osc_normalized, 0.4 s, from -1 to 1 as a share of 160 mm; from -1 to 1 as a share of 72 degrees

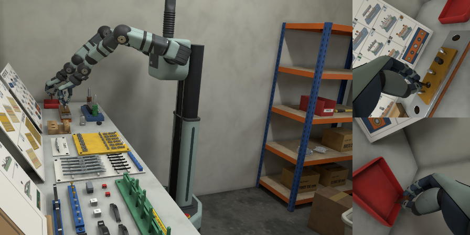R 662 -310 72, 1 -35 -94, 100 -8 4, 5, tips 13 30 104, 20 48 105, 6 47 105, -8 36 47. L 608 -23 91, 1 2 -100, -96 29 -1, 5, tips 13 -30 104, 19 -45 105, 5 -49 105, -8 -36 47. Base. Camera 734 1626 470, -41 -87 -26, -91 41 8

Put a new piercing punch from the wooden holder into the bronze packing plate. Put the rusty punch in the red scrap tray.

[-0.003, 0.000, -0.064, 0.000, 0.000, 0.000, 1.00, 0.000, 0.000, 0.000, 0.000, 0.000, 0.000, 0.000, 0.000, 0.000, 0.000, 0.000, 0.000, -0.001, -0.003, -0.039, 0.000, 0.000, 0.000, 1.00, -0.005, 0.017, 0.009, 0.002, -0.014, 0.008, 0.003, -0.013, 0.007, 0.000, 0.000, 0.000, 0.000, 0.000, 0.000]
